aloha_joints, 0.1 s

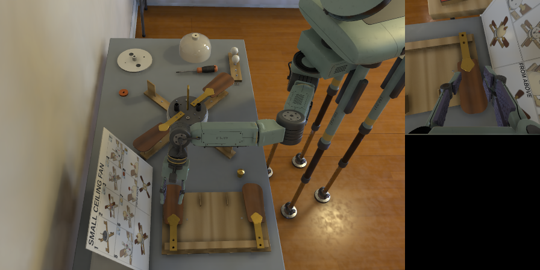R joints -52 106 96 73 99 83 -82, 882 246 891, 26 37 -89, 86 -50 4, 45. Torso joints 585. Base. Camera 1072 824 2042, -27 -54 -79, -92 39 5
[-0.900, 1.857, 1.670, 1.269, 1.720, 1.449, -1.436, 0.38, 0.585, 0.000, 0.000, 0.000]

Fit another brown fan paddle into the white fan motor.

[-0.825, 1.808, 1.716, 1.030, 1.731, 1.448, -1.361, 0.38, 0.585, 0.000, 0.000, 0.000]
